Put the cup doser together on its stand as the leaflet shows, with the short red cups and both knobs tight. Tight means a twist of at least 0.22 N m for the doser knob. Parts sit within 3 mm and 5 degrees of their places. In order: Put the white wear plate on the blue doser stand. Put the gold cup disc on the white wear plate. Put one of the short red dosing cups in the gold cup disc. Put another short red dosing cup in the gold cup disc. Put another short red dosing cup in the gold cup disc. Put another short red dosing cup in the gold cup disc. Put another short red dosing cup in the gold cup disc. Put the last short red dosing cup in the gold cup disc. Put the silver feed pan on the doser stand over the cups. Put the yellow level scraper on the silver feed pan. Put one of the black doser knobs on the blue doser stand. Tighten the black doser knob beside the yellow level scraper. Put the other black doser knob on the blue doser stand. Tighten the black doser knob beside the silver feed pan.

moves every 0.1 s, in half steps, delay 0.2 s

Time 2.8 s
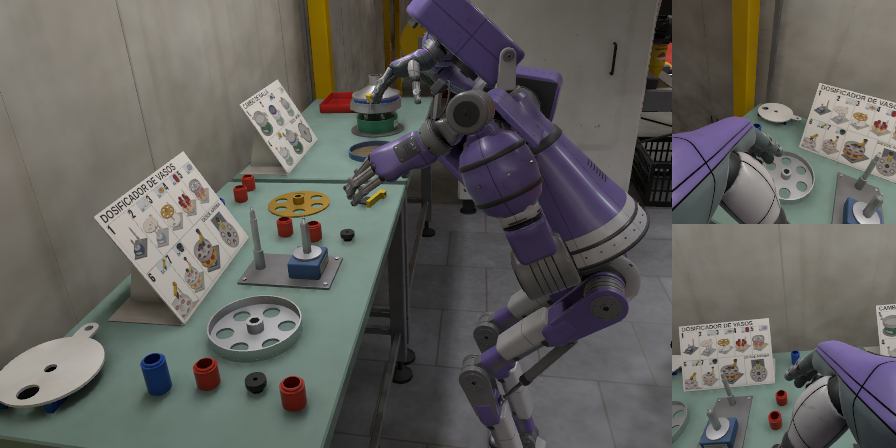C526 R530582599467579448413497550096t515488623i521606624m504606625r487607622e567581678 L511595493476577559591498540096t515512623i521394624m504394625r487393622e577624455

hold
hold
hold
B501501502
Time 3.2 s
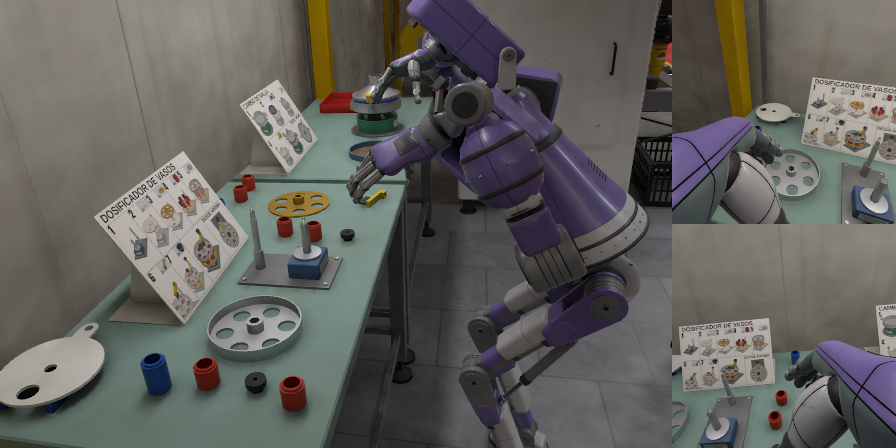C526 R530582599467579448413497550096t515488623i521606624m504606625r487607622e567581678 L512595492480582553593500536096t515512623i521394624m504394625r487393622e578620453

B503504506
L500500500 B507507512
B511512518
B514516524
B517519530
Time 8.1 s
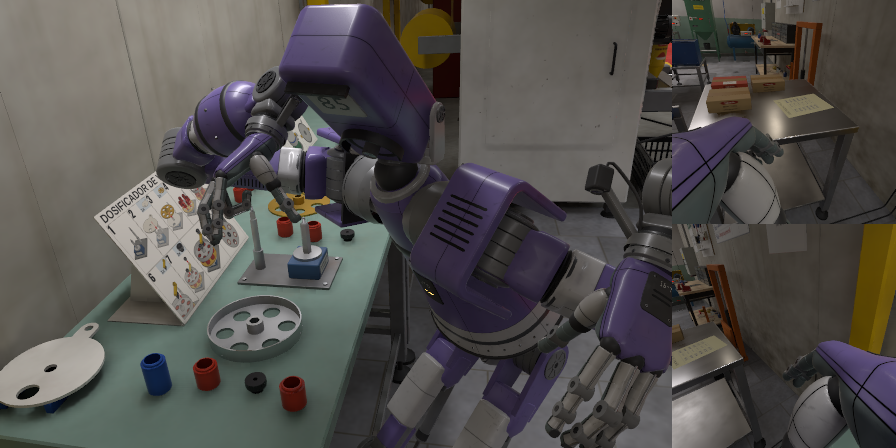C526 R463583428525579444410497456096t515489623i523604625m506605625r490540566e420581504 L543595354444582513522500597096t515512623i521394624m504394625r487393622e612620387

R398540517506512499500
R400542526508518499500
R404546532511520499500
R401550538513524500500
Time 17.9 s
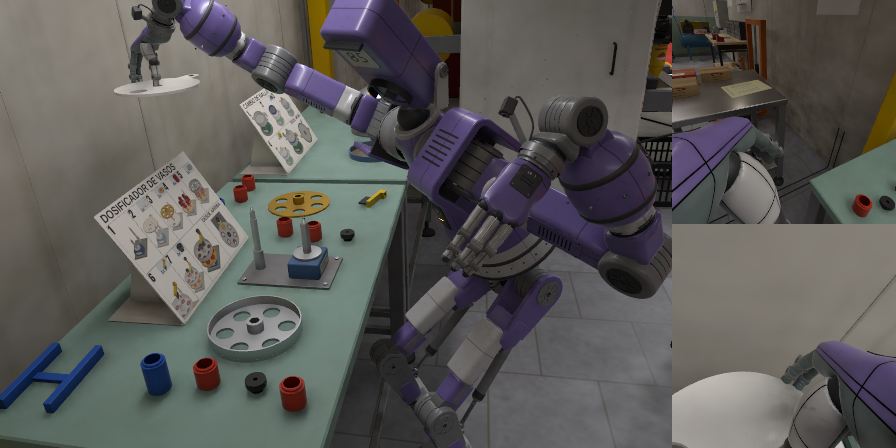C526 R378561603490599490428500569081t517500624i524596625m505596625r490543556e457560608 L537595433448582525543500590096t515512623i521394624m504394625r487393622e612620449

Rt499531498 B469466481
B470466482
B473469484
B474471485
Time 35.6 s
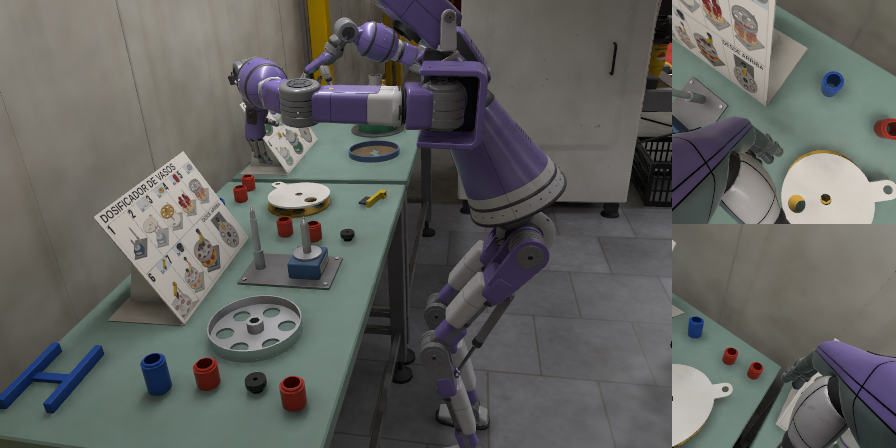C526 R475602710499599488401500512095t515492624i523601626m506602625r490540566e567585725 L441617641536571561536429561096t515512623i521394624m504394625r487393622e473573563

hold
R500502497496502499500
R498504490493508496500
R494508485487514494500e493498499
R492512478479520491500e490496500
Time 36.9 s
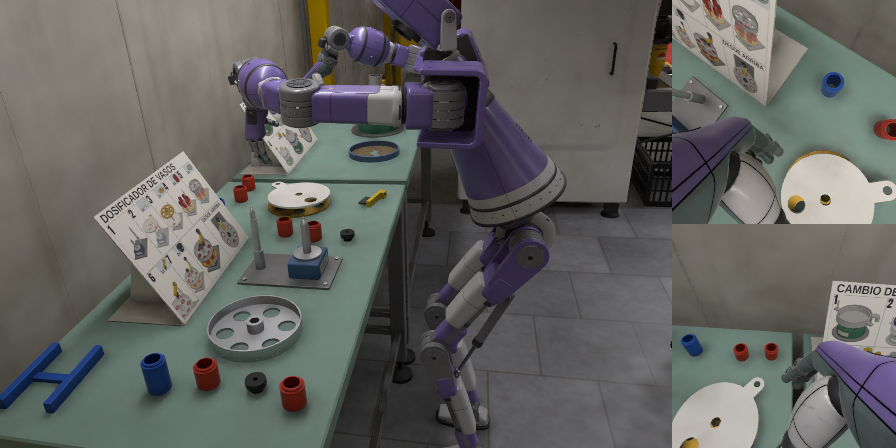C526 R472607696504586448419533549095t515492624i524601626m506602625r490540566e560583725 L441617640536571561536429561096t515512623i521394624m504394625r487393622e473573563

R490518471473564467500e471482494
R492520478477566468500e475480495
R493520484483566468500e480478496
R496518492487562471500e483480496
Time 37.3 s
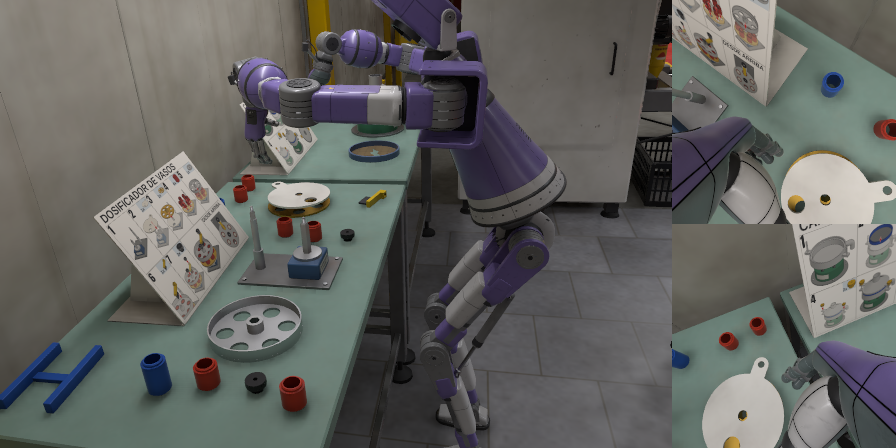C526 R470611688494572430456561566095t515492624i524601626m506602625r490540566e555580724 L441617641536571561536429561096t515512623i521394624m504394625r487393622e473573563

R498514496492558472500e481480495
R501514498495552475500e484478494
R503514503497548479500e488480495
R503510503498540483500e488482495
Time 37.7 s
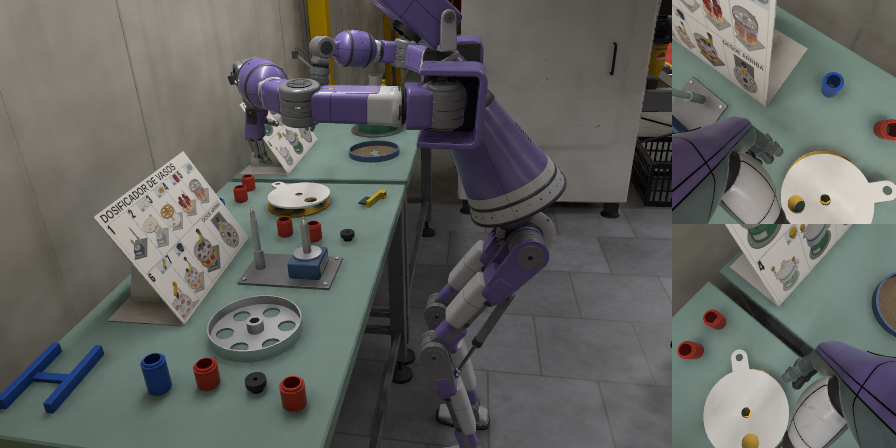C526 R468614686477567430501573569095t515492624i524601626m506602625r490540566e550576723 L441617641536571561536429561096t515512623i521394624m504394625r487393622e473573563

R505510504500530487500e490492497
R502504504500522490500e494490498
R500502503499514494500
hold
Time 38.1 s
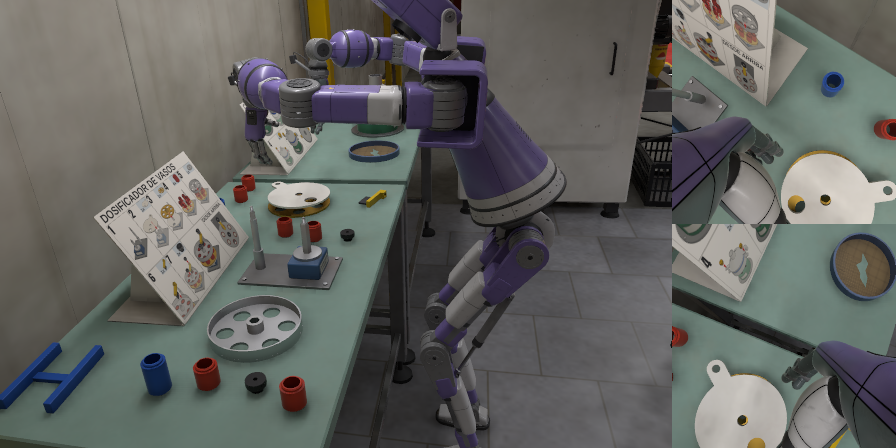C526 R468617687466570437530572563095t515492624i524601626m506602625r490540566e548573722 L441617641536571561536429561096t515512623i521394624m504394625r487393622e473573563

hold
hold
R502532501t500503500m500498500 L500532500t500498501i500502501m500503500r500503500
R502566501t500508500i500494500m500492500 L500566497t500492501i500508501m500508500r500508500
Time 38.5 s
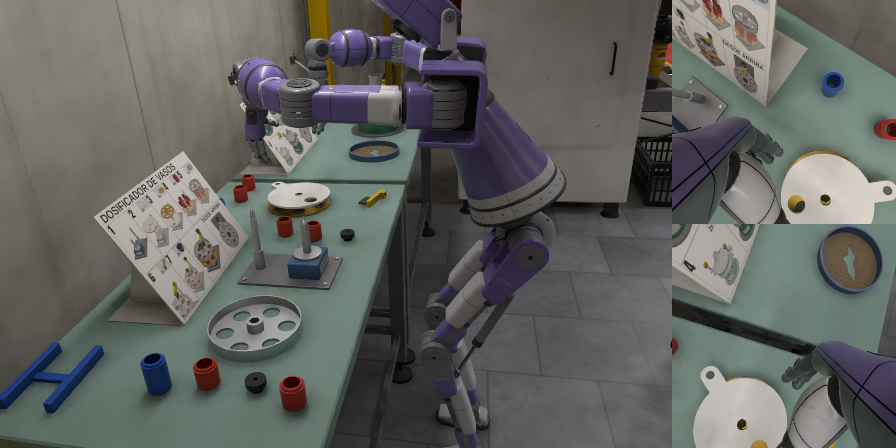C526 R468617687464571439536571561095t515492624i524601626m506602625r490540566e548572722 L441617640536571561536429561096t515512623i521394624m504394625r487393622e473573563

R503598503t500512500i500490500m500488500 L500598497t500489501i500511501m500512500r500512500
R500608503t500511500i500491499m500488500 L498608499t500488500i500513500m500512500r500512500
R503614503t500511500i500492499m500488500 L498614499t500488500i500511500m500512500r500512500e503554503
R503612503502498501500t500512500i500490500m500488500 L500612497t500487500i500512500m500512500r500512500e505550504
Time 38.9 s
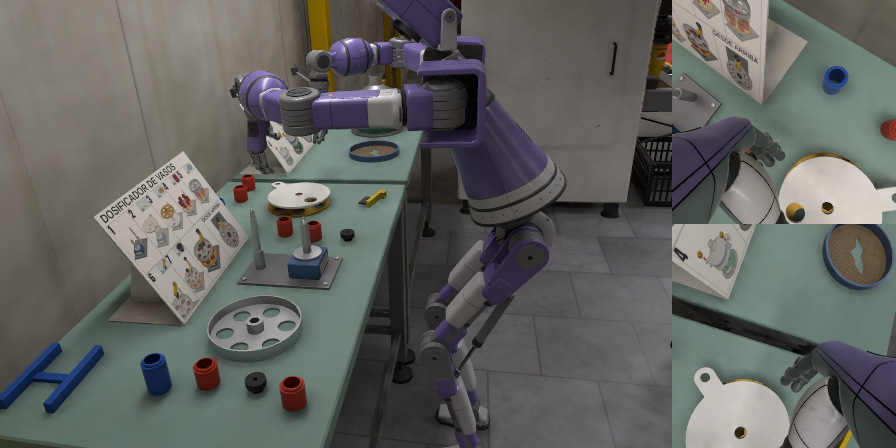C526 R468629687464571439536571561080t515500625i523595626m506595625r490540566e548576722 L441629640536571561536429561087t515505624i521403626m504401625r488401622e473579562

R502592501t500512500i500488500m500488500 L500590497t500486500i500512500m500512500r500512500
R500566500t500511500i500488500m500488500 L501568498t500487500i500511500m500512500r500512500
R500536500t500509500i500489500m500488500 L500538500t500489500i500512500m500512500r500512500
Rt500509500i500489500m500495500 Lt500491500i500511500m500512500r500512500
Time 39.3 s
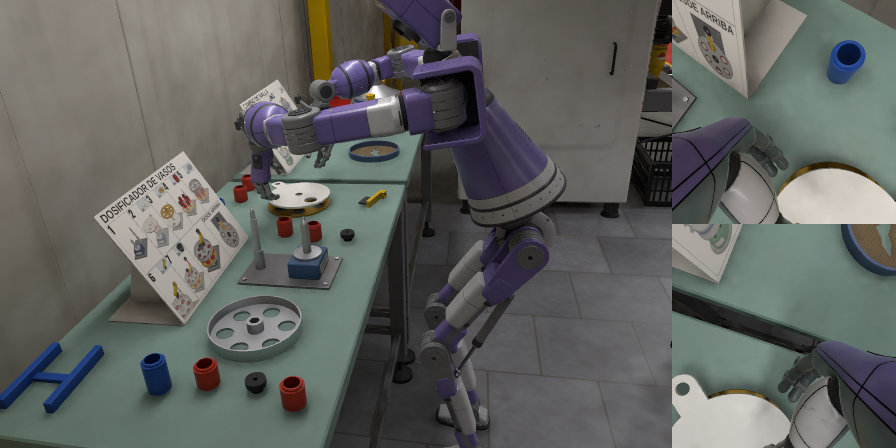C526 R469651688465571439535571561052t515514625i523582626m506579625r490540566e547583722 L440651640536570561536429560056t515489624i521418626m504417625r488417622e474590563

R502502501t500503500i500495500m500496500 Lt500492500i500505500m500505500r500505500
Rt500503500i500496500m500498500 Lt500498500i500504500m500504500r500504500
R500500500t500503499i500498499m500497499 Lt500497500m500502500
R500502500t500502500i500498500m500499500 L500502500t500497499i500504499
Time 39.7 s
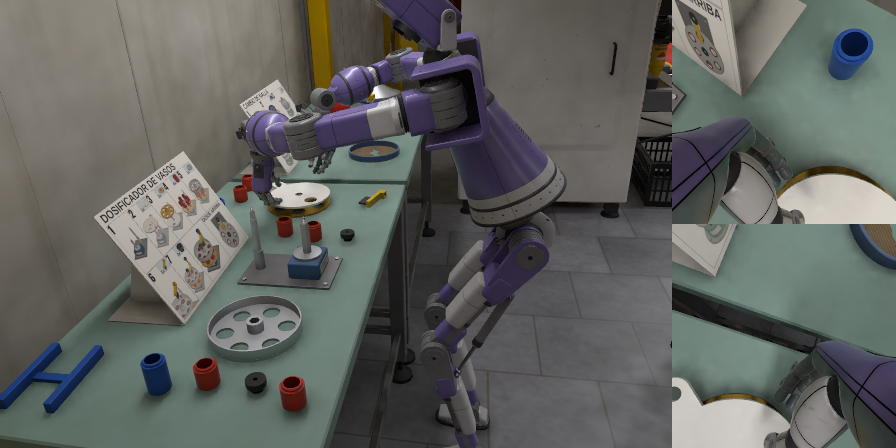C526 R469656688464571439535571561031t515524625i523569626m506570626r490540566e547585721 L440656640536570561536429561031t515477624i521431626m504431625r488430622e474592564

R498518499t500505499i500497499m500497499r500500499 L500518500498498499500t500499500i500501500
R498536499498502499500t501510498i500495499m500495499r500500497e488506495 L500536500t500499500
R498542499t500499500i500501500m500501500r500501500 L500542500
R498538499t500497501i500502501r500500501 L502540501
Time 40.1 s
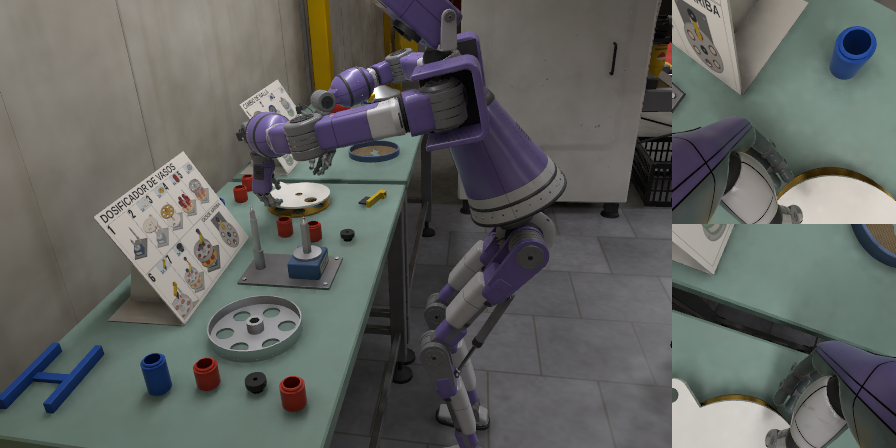C526 R469658688464571439535571561023t515528624i523566625m506566625r490540566e547585721 L440658640536571561535429561026t515474624i521433625m504432625r488432622e474593564

R501536498m500503501 L502536501499500502500
R500534497 L503534503
R495522491t500499500 L505520509
R490510484 L509508515
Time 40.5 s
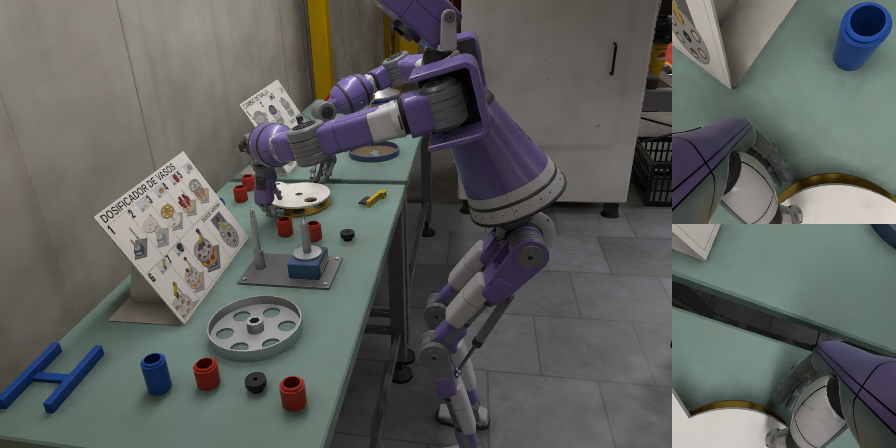C526 R469666687464570439536571561025t515527624i523567626m506567625r490540566e544588720 L441666640536571560536430562026t515473624i521433626m504432625r488432622e476598566

R488502483 L510502519
R491500485 L510502516
R495498491 L507500511
R498498496
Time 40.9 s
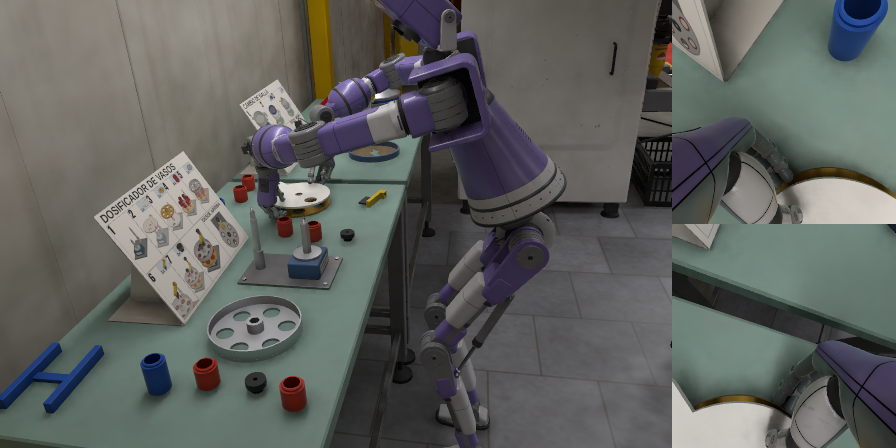C526 R467669685464570439536571561026t515527624i523567626m506567625r490540566e542589719 L442668642536571560536430562026t515473624i521433626m504432625r488432622e477599569

L500500500
hold
Rt500503500i500497500m500497500 Lt500498500i500503500m500503500r500503500
Rt500505500i500494500m500495500 Lt500496500i500506500m500505500r500505500
Rt500505500m500495500 Lt500496500i500506500m500505500r500505500
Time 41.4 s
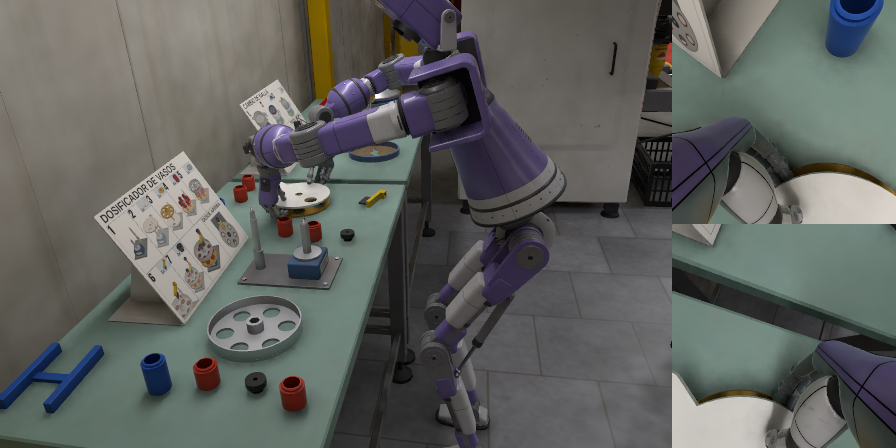C526 R466668683464571439536571561026t515526624i523567626m506567625r490540566e541589718 L443668644536571560536430562025t515473624i521433626m504433625r488432622e477599570

Rt500504500i500494500m500495500 Lt500496500i500506500m500505500r500505500
Rt500504500i500494500m500495500 Lt500496500i500506500m500505500r500505500
Rt500504500i500494500m500495500 Li500506500m500505500r500505500
Rt500504500i500499499m500494500 Lt500496500i500501499m500505500r500506500
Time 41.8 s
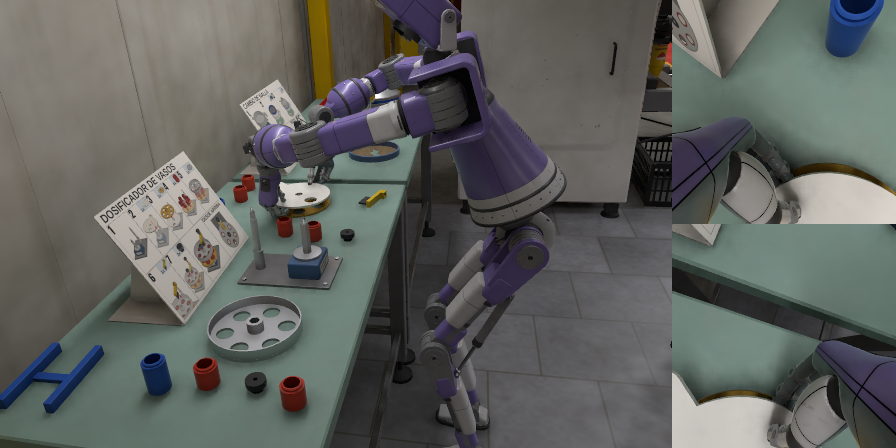C526 R466668683464571439536571561014t515532624i524561626m506561626r490540566e541589718 L443668644536571560536430562014t515469624i521440626m504439625r488438622e477599570

Rt500501500i500496499m500499500 Lt500501500m500506500r500500499
Rt500506498i499493498m500497498r500500499 Lm500506500r500499499
Rt501511496i498490497m500496497r500500497 Lt500495499i500506499m500501499r500502499
Rt501515495i498489496m499494496 Lt500489497i500509498m500501498r500501500
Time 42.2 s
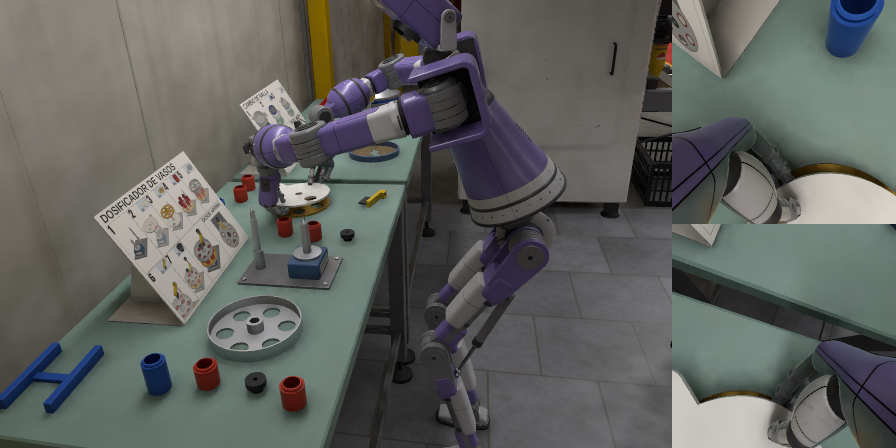C526 R466668684464570439536571561010t516534625i524560626m506558626r490540566e541589718 L443668644536571560536430562010t515468625i521441625m504444626r487441622e477599570

Rt501514495r500500497 Lt501484495i499511497m500502497
Rr500500497 L500498500m500504497r501502499
R500492500i498491497 L500490500r501503499
R500480500m500495498r500500497 L500480500t501487496
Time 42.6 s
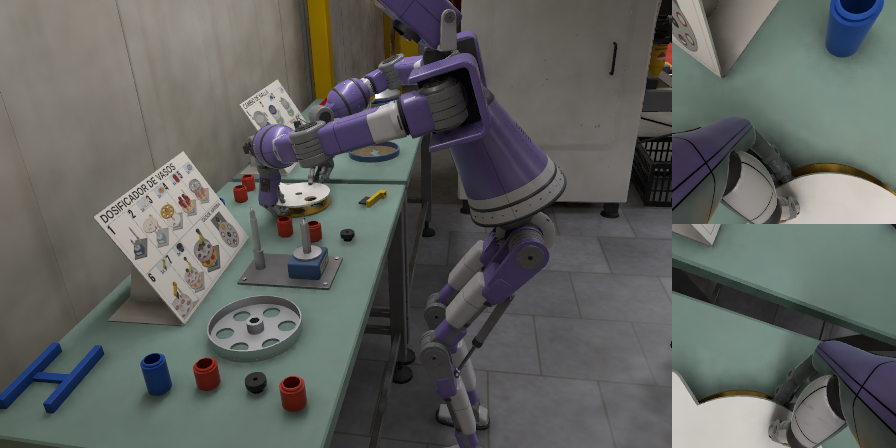C526 R466668683464570439536571560007t515535624i524558626m506557625r490540562e541589718 L443668644536571561536430562007t515465624i521442626m504444626r487440622e477599570

R500462500 L500462500
R500448500501500498500r500501497 L500446500e490466490
R500426500 L500424500e487454487
R500410500 L500412500e489450488
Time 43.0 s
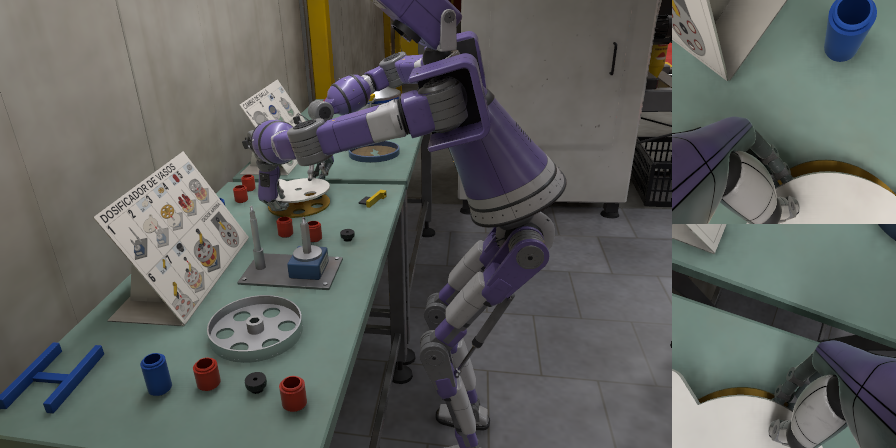C526 R466663683464570439536571560008t515535624i524558626m506557625r490540559e542588719 L443663644536571561536430561007t515465624i521442626m504444625r488441622e476598568

R500400500r500501498 L500402500
R498400499 L500400500
R498400499 L500398500
R499404494e500464500 L501404496
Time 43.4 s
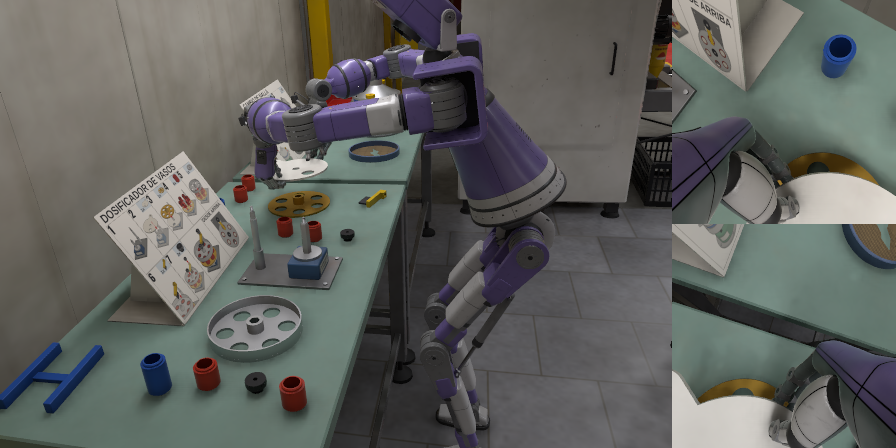C526 R466644683464571439537571560008t515535624i524558626m506557625r490542557e544582721 L443645644535571561536430562007t515465624i521442626m504444625r488441622e474588566

R499418476501494498500e488466495 L508418475500498500500
R499434455500490500500 L511434449500492500500
R498466433500488500500 L517466426498490499500e498480415
R498484423500488500500 L519484414500488500500
